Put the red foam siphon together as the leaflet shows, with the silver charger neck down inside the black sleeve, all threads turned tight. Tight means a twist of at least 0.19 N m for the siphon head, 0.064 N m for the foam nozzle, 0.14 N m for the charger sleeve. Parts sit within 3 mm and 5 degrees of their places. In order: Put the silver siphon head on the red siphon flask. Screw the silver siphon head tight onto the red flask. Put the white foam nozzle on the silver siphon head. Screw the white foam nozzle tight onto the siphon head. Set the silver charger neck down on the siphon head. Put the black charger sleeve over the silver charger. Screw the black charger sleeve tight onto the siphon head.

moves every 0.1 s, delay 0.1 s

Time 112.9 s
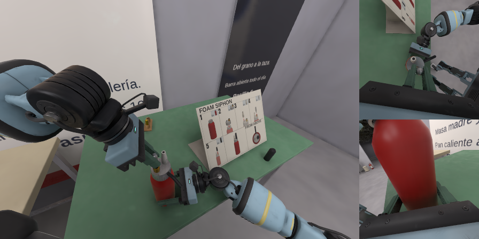C537 R481614301402518492492500600076e593601255 L484567299542590511526500403017e386533298 E512537

L500502500
L500502500
L500502500
hold
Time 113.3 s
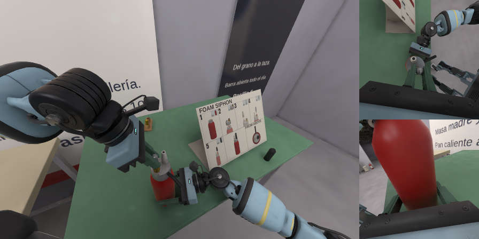C537 R481614301402518492492500600076e592601255 L484567299542590511526500403017e386533297 E512537

hold
L500500500
hold
hold
hold
R500500500500500500524 L500500500500500500517
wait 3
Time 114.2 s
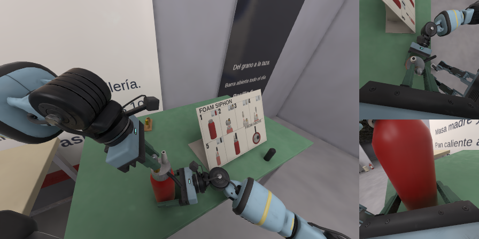C537 R481614301402518492492500600093e593601255 L484567299542590511526500403031e386533298 E512537

R505499500 L499496500
R516497501 L496485499
R529494503 L491475504501497500503
R541491504499501499500 L486471518503491499500
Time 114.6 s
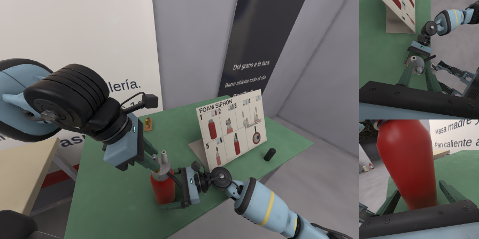C537 R484613302402518492492500600100e595601254 L484565298542590511526499403034e386532297 E512537

R548487506498502496497 L484476536505484497505
R551481508496504492500 L484490553507478494500
R551477510493507488500 L484501563508475492504e486508490
R552475512490512484500 L484505565508474490500e488509491
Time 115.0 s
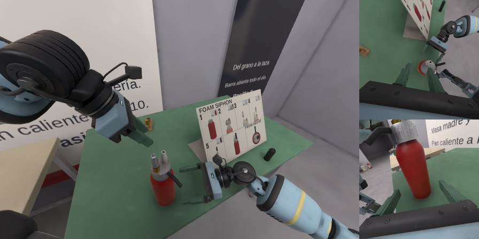C537 R504607304403524495496504600100e609593250 L477555313542587527547504412042e381531293 E512537

R555476513489516481500 L485505561509475489503
R559484514489519481489 L488505553508479489500
R562489516489522481483 L490503543507484490500
R564495516490524482500 L493502530505489492500
